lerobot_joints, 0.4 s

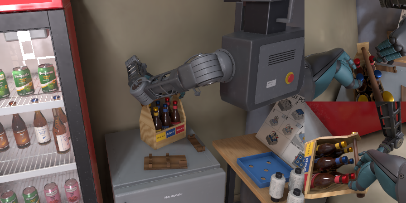R joints 61 16 -87 113 7 -80 31, 480 86 271, 56 -25 -79, 57 81 14, 24, tips 15 20 124, 15 74 125, 7 43 74, -10 40 66. L joints 60 25 -47 62 88 -96 -37, 572 154 275, -43 4 -90, -25 96 16, 24, tips 15 -20 125, 15 -74 126, 6 -43 75, -10 -40 66. Torso joints 533. Base. Camera -693 882 843, 81 -44 -39, -50 -86 -6
{"right_j1.pos": 60.6, "right_j2.pos": 16.4, "right_j3.pos": -87.1, "right_j4.pos": 112.6, "right_j5.pos": 6.8, "right_j6.pos": -79.7, "right_j7.pos": 31.4, "right_grip.pos": 25, "right_thumb_x.pos": 15.3, "right_thumb_y.pos": 19.7, "right_thumb_z.pos": 124.1, "right_index_x.pos": 15.4, "right_index_y.pos": 74.0, "right_index_z.pos": 125.4, "right_middle_x.pos": 6.5, "right_middle_y.pos": 43.4, "right_middle_z.pos": 74.5, "right_ring_x.pos": -9.9, "right_ring_y.pos": 40.4, "right_ring_z.pos": 65.5, "left_j1.pos": 59.7, "left_j2.pos": 25.4, "left_j3.pos": -47.4, "left_j4.pos": 62.4, "left_j5.pos": 87.9, "left_j6.pos": -95.5, "left_j7.pos": -37.5, "left_grip.pos": 25, "left_thumb_x.pos": 14.9, "left_thumb_y.pos": -19.5, "left_thumb_z.pos": 124.6, "left_index_x.pos": 15.0, "left_index_y.pos": -73.9, "left_index_z.pos": 125.7, "left_middle_x.pos": 6.1, "left_middle_y.pos": -43.4, "left_middle_z.pos": 74.5, "left_ring_x.pos": -9.9, "left_ring_y.pos": -40.3, "left_ring_z.pos": 66.2, "t1.pos": 533.0, "forward.pos": 0.0, "left.pos": 0.0, "turn_left.pos": 0.0}

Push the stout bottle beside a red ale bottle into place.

{"right_j1.pos": 60.6, "right_j2.pos": 16.4, "right_j3.pos": -87.1, "right_j4.pos": 112.6, "right_j5.pos": 6.8, "right_j6.pos": -79.7, "right_j7.pos": 31.4, "right_grip.pos": 25, "right_thumb_x.pos": 15.4, "right_thumb_y.pos": 19.4, "right_thumb_z.pos": 124.1, "right_index_x.pos": 15.4, "right_index_y.pos": 74.0, "right_index_z.pos": 125.4, "right_middle_x.pos": 6.6, "right_middle_y.pos": 43.4, "right_middle_z.pos": 73.7, "right_ring_x.pos": -9.8, "right_ring_y.pos": 40.4, "right_ring_z.pos": 65.6, "left_j1.pos": 56.5, "left_j2.pos": 25.8, "left_j3.pos": -47.4, "left_j4.pos": 62.9, "left_j5.pos": 87.2, "left_j6.pos": -93.2, "left_j7.pos": -39.1, "left_grip.pos": 20, "left_thumb_x.pos": 14.9, "left_thumb_y.pos": -24.5, "left_thumb_z.pos": 124.6, "left_index_x.pos": 15.0, "left_index_y.pos": -67.9, "left_index_z.pos": 125.7, "left_middle_x.pos": 6.0, "left_middle_y.pos": -43.4, "left_middle_z.pos": 74.6, "left_ring_x.pos": -9.9, "left_ring_y.pos": -40.3, "left_ring_z.pos": 66.6, "t1.pos": 533.0, "forward.pos": 0.0, "left.pos": 0.0, "turn_left.pos": 0.0}
